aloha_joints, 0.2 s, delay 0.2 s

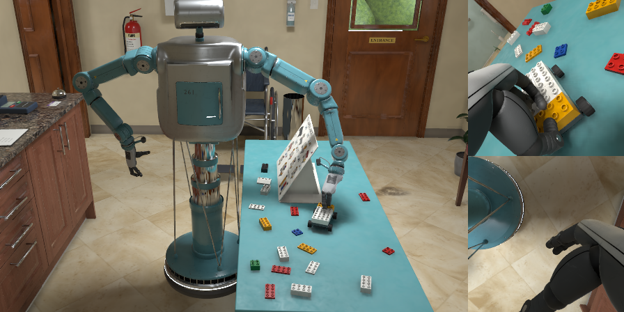R joints -14 74 -61 118 -138 46 -96, -4 -304 767, -73 41 -55, 45 -33 -83, 96, tips 15 -12 123, 21 106 124, 4 106 125. L joints 33 67 -77 57 -17 23 85, 387 534 767, 1 0 -100, -94 34 -1, 8, tips 18 -31 106, 18 -62 107, 6 -45 62. Torso joints 388. Base. Camera 2030 244 1707, -91 -5 -40, -5 100 0
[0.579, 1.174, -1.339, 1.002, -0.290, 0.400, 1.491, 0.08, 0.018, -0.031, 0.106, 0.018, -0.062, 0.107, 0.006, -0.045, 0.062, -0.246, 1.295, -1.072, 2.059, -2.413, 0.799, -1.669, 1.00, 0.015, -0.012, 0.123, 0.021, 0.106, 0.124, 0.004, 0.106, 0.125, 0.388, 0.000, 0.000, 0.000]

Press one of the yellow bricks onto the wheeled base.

[0.556, 1.093, -1.315, 0.872, -0.276, 0.450, 1.442, 0.00, 0.019, -0.040, 0.103, 0.020, -0.053, 0.103, 0.006, -0.044, 0.063, -0.242, 1.294, -1.069, 2.069, -2.415, 0.814, -1.662, 1.00, 0.015, -0.012, 0.123, 0.021, 0.106, 0.124, 0.004, 0.106, 0.125, 0.387, 0.000, 0.000, 0.000]
